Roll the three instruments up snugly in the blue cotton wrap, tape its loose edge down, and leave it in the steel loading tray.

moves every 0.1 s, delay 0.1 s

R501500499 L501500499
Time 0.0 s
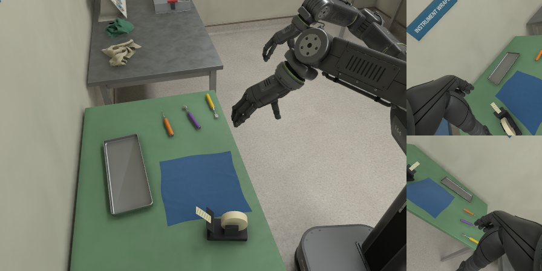C545 R566646492500600500400500495080t513490603i518589604m503590605r489590602l476588586e650633526 L530620385500600500600500505081t513510603i518411604m503410605r489410602l476412586e603579329

hold
Li501500500r500509501l500502501
Lm501500500r500536496l502520506
Li502500500m502500500r502553473l505545497
Lr502543457l506551473
Lr502519463l503531461
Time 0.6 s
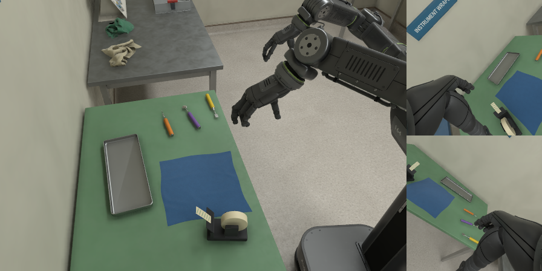C545 R566646492500600500400500495080t513490603i518589604m503590605r489590602l476588586e650633526 L530620385500600500600500505081t513510603i519411604m505410605r490458587l479447589e603579329

Ll502510471
Ll500500487
Lr500500496l501500495
Lr500499497l500499497
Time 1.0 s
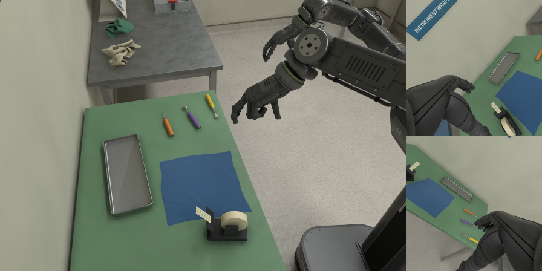C545 R566646492500600500400500495080t513490603i518589604m503590605r489590602l476588586e650633526 L530620385500600500600500505081t513511603i520411604m505410605r491467559l482468552e603579329

Ri501500500r500491501l500498501 Ll500500499
Rm501500500r500464495l502480506 Lr500500499
Ri502500500m502500500r502447473l505455497
Rr502458456l506449473
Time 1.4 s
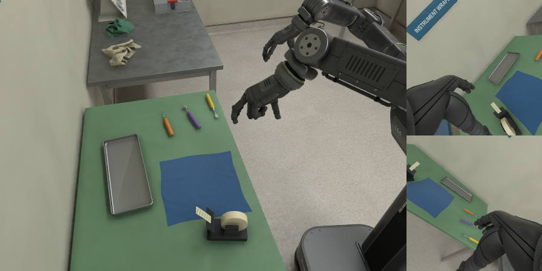C545 R566646492500600500400500495080t513490603i518589604m504590605r489575603l477582589e650633526 L530620385500600500600500505081t513511603i520411604m505410605r491466556l482467550e603579329

Rl503469461
Rl502491469
Rl500500489
Rr500500496l501500496
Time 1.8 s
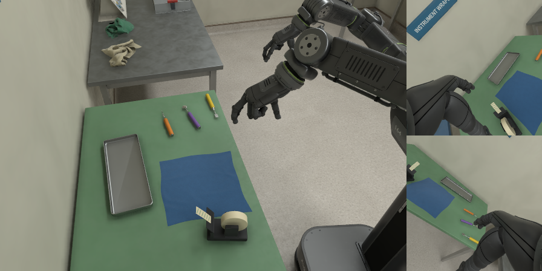C545 R566646492500600500400500495080t513489603i520589604m505590605r491534559l482533553e650633526 L530620385500600500600500505081t513511603i520411604m505410605r491466556l482468551e603579329

Rr500500498 L502501500501500500500
Rr500500498 L503503503505498499500
Rr500500498l500500499 L505507508512495496500
L507511515521492493500e498504494
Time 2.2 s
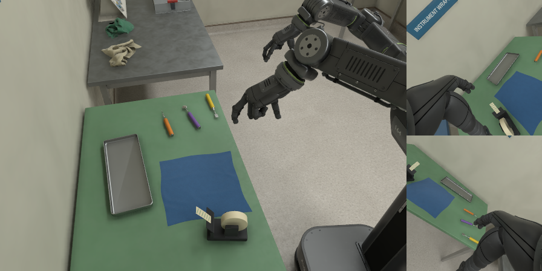C545 R566646492500600500400500495080t513489603i520589604m505590605r491533556l482533551e650633526 L530621387502600505600498507081t513511603i520411604m505410605r491466556l482468551e603579328

L509513522530487489500e497505492
L511512528539482485500e497507489
L513510532546475479500e495511485
L512505534553469472500e494514482
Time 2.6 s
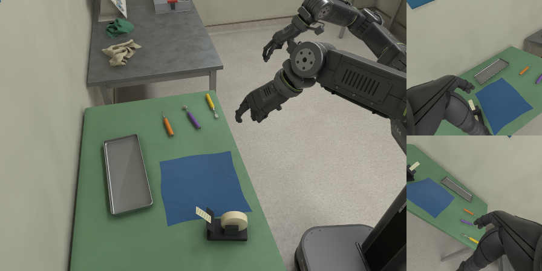C545 R566646492500600500400500495080t513489603i520589604m505590605r491533555l482533550e650633526 L534625397512588547595476521081t513511603i520411604m505410605r491466556l482468551e602582325

L510498533559463464500e494515480
L504491528564456456500e495517478
L497486519567451448500e495519476
L487484507568446439500e495522474
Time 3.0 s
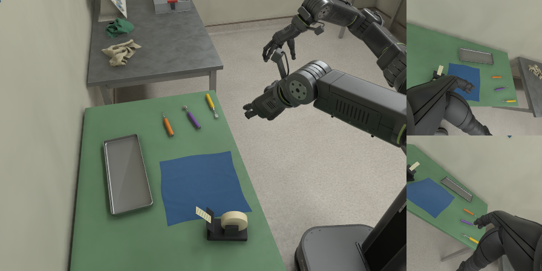C545 R566646492500600500400500495080t513489603i520589604m505590605r491533555l482533550e650633526 L535621410502526596556420521081t513511603i520411604m505410605r491466556l482468551e600587318

L478487492570444430500e496523473
L470495477571442423500e497525473
L465508462571441418500
L465522451571441417500
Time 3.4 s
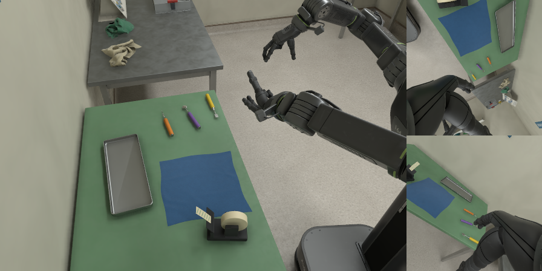C545 R566646492500600500400500495080t513489603i520589604m505590605r491533555l482533550e650633526 L523617403433476570480414452081t513511603i520411604m505410605r491466556l482468551e599595309

L469535442572441418500
L476546435571439422500e504524475
L485554431569437428500e506521477
L496558430564435435500e508517479
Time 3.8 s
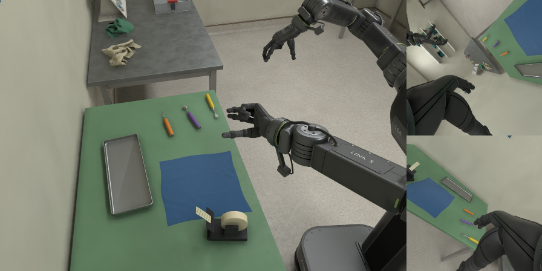C545 R566646492500600500400500495080t513489603i520589604m505590605r491533555l482533550e650633526 L513633380405532502499505400081t513511603i520411604m505410605r491466556l482468551e601603300

L508559432558434443500e508515481
L520558436551435450500e508514483
L529554443543437458500e509511484
L535549451535442464500e508509487
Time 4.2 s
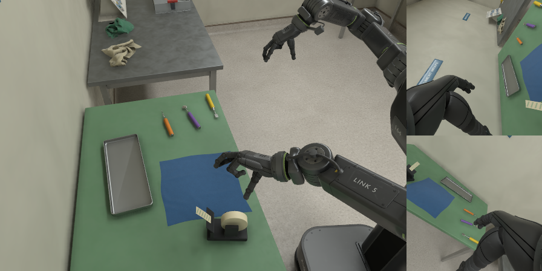C545 R566646492500600500400500495080t513489603i520589604m505590605r491533555l482533550e650633526 L519655357453587485580534450081t513511603i520411604m505410605r491466556l482468551e604608293

L537542459527448470500e507507490
L536535467520455475500
L532527474513464480500
L525519481508473486500
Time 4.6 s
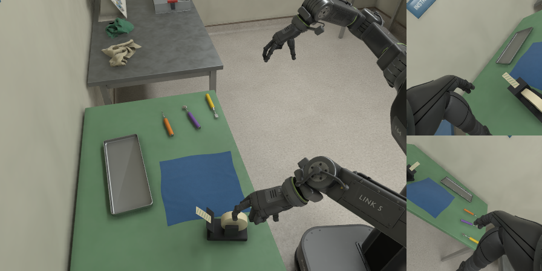C545 R566646492500600500400500495080t513489603i520589604m505590605r491533555l482533550e650633526 L533668344490599496599511511081t513511603i520411604m505410605r491466556l482468551e606611290

L517511488504483491500
L509505495
L504501498501497498500
L501500500
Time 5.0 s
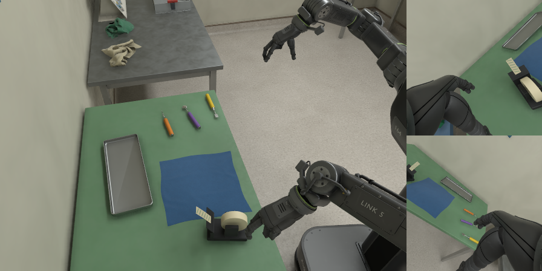C545 R566646492500600500400500495080t513489603i520589604m505590605r491533555l482533550e650633526 L537671342498600500597502526081t513511603i520411604m505410605r491466556l482468551e607612289

L500500500500500500500
hold
hold
R501501500
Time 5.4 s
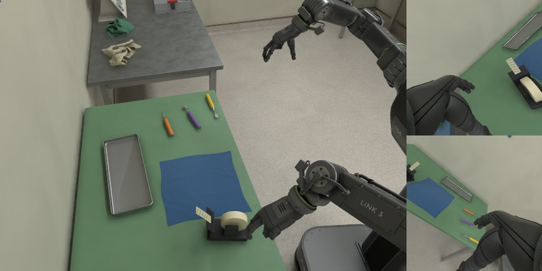C545 R566646492500600500400500495080t513489603i520589604m505590605r491533555l482533550e650633526 L537671342498600500597502526081t513511603i520411604m505410605r491466556l482468551e607612289

R501502500
R501503501499501500500
R501505502498502500500
R500506503497503501500e502506500 Le500499500
R500508503497503501500e502508499
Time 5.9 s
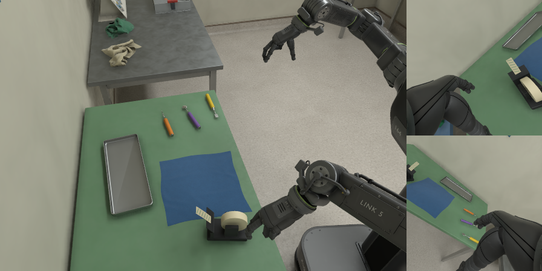C545 R566647493500600498400500496080t513489603i520589604m505590605r491533555l482533550e650633526 L537671342498600500597502526081t513511603i520411604m505410605r491466556l482468551e607612289

R499510502496503501500e502510499
R498513501495504500500e501512499
R497515500494504500500e500514499
R495516499493504501500e498516498
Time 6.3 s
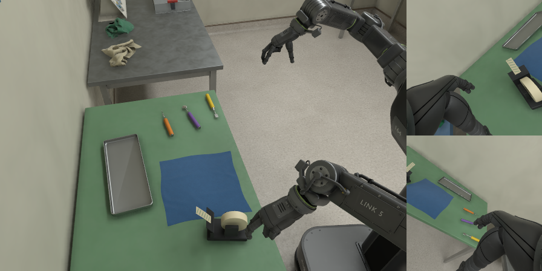C545 R565650493500600493400500500080t513489603i520589604m505590605r491533555l482533550e651637526 L537671342498600500597502526081t513511603i520411604m505410605r491466556l482468551e607612289

R494518496492504501500e498518498
R492520492491503501500e497520498
R491521488491502501500e494522497
R488521483490501501500e490524496
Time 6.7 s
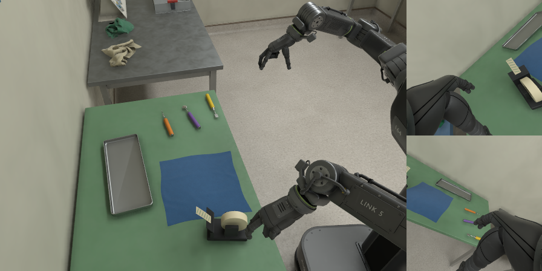C545 R562657492498599484400499505080t513489603i520589604m505590605r491533555l482533550e650644525 L537671342498600500597502526081t513511603i520411604m505410605r491466556l482468551e607612289

R486521476490500501500e485523495
R484521470490498501500e482523494
R482520463490496501500e477522493
R481517458491495501500e472520491
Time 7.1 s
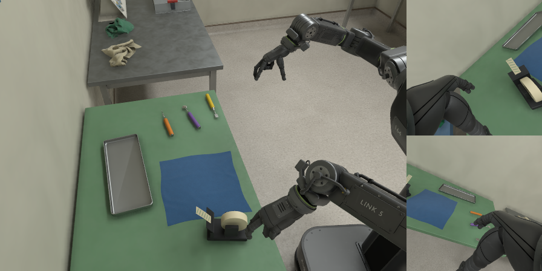C545 R557664483498596472400499504080t513489603i520589604m505590605r491533555l482533550e644651523 L537671342498600499597502526081t513511603i520411604m505410605r491466556l482468551e607612289

R481514452492493501500e468518490
R481511447493492502500e465513489
R482508443495490502500e462509488
R484505441497490502500e461503488
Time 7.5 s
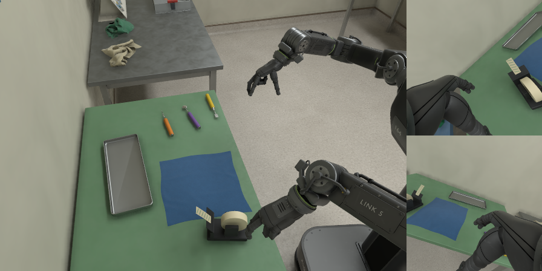C545 R550668466500593463400498496080t513489603i520589604m505590605r491533555l482533550e632656519 L537671342498600499597502526081t513511603i520411604m505410605r491466556l482468551e607612289

R487503442499489502500e461497488
R490502443500489503500e462490488
R492501446502489503500e463485488
R494500451505489504500e464479488
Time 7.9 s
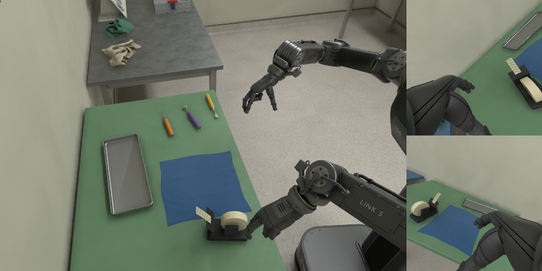C545 R545669446502593463401496483080t513489603i520589604m505590605r491533555l482533550e618654515 L537671342498600499597502526081t513511603i520411604m505410605r491466556l482468551e607612289

R496500457507490504500e467474489
R497501464508491504500e471473489
R498502471509492504500e475470490
R499503478510493504500e478470489
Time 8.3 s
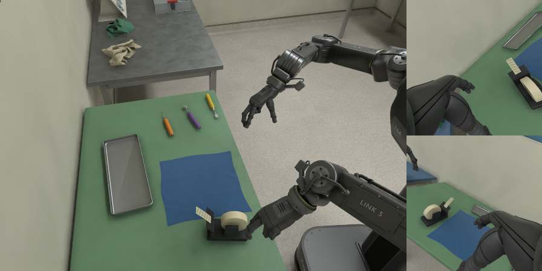C545 R544670431502596471404494471080t513489603i520589604m505590605r491533555l482533550e607645511 L537671342498600499597502526081t513511603i520411604m505410605r491466556l482468551e607612289

R499503484510495504500e482467491
R498503490510496504500e486470492
R498502495510497504500e488471493
R497502499510498503500e492472493
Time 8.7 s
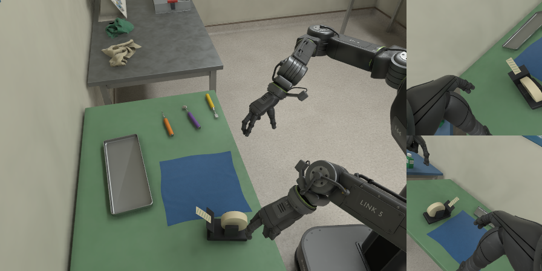C545 R543671426499599483407493465080t513489603i520589604m505590605r491533555l482533550e602634508 L537671342498600499597502526081t513511603i520411604m505410605r491466556l482468551e607612289

R497502502509499503500e493474493
R497501503507500503500e496477495
R498500504506500503500
R499501504505500502500e499487498
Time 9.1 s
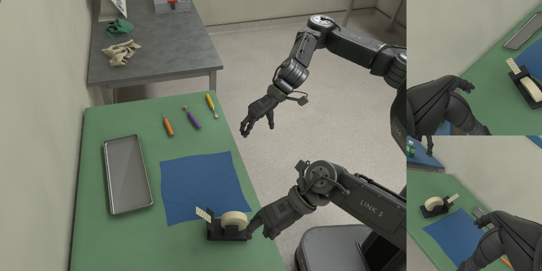C545 R541671427495600493407493463080t513489603i520589604m505590605r491533555l482533550e600626506 L537671342498600500597502526081t513511603i520411604m505410605r491466556l482468551e607612289

R499500504504500501500e499490498
hold
hold
hold
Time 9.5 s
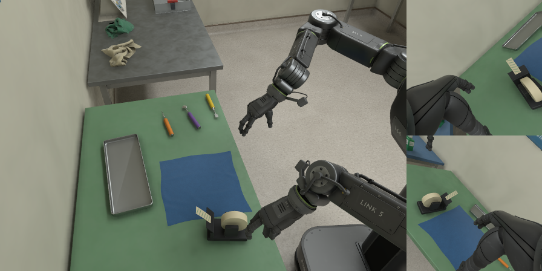C545 R540671428494600497408493462080t513489603i520589604m505590605r491533555l482533550e600624506 L537671342498600500597502526081t513511603i520411604m505410605r491466556l482468551e607612289

hold
hold
R502501500
hold
R502501500
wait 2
R501518500t500505501i500492501m500495500 L502513500
R501536500t500510501i500487501m500489500 L502525500
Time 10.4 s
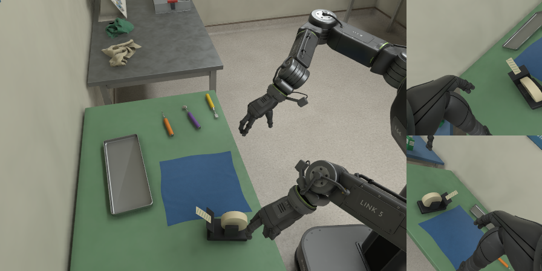C545 R541671428494600497408493463080t513490603i520588604m505589605r491533555l482533550e600624506 L537671342498600500597502526081t513511603i520411604m505410605r491466556l482468551e607612289

R501550500t500511501i500487500m500488500 L502535500
R501553499t500512500i500495500m500488500e495522497 L502534500e494514501
R502552499500500501500t500505500i500495500m500495500e495522496 L502524500e496508501
R502552500t500505500m500495500e495521495 L502512500
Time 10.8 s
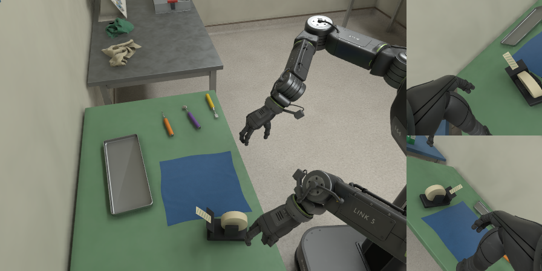C545 R540688428494600498408494462059t513503605i520575605m505575605r491533555l482533550e598632505 L537682342499600500597502526081t513511603i520411604m505410605r491466556l482468551e605617289

R502552500t500511500i500493500m500495500l500500499
R501550500t500502500i500499500m500498500l501500500 L501501500
R501535500t500511499i500495500m500494499l500500499
Rt500497500i500502500m500501500l500500501
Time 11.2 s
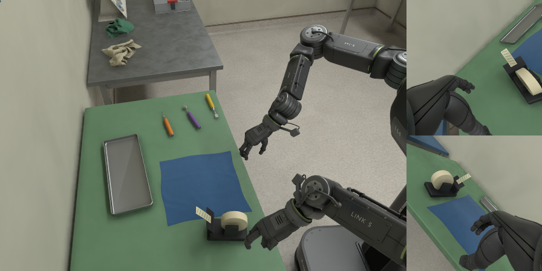C545 R541705428494600498408493463048t513510605i520570605m505571605r491533555l482533550e597640503 L537684342498600500597502526081t513511603i520411604m505410605r491466556l482468551e604617289

hold
hold
Rt500497500
hold
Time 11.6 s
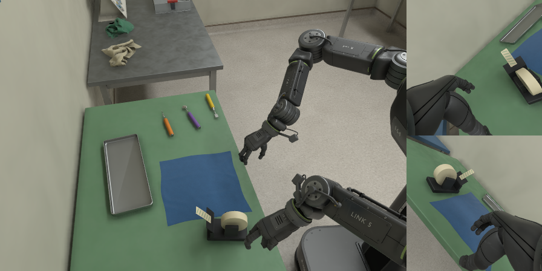C545 R541708428493600498408493462051t513507605i520571605m505572605r491533555l482533551e597641503 L537684342498600500597502526081t513511603i520411604m505410605r491466556l482468551e604617289

R501501500
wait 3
B501498500
B504492498
B509482496
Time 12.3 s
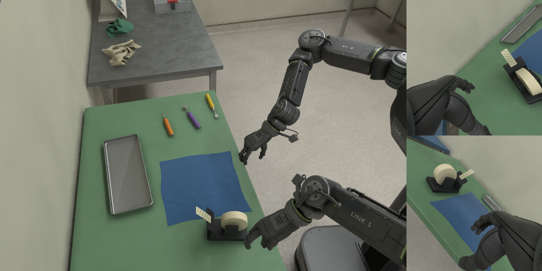C545 R540707429493600498408493463051t513507605i520571605m505572605r491533555l482533551e596641504 L537684342498600500597502526081t513511603i520411604m505410605r491466556l482468551e604617291

B514472493
L500501504 B518463491
B521455489
B524448488
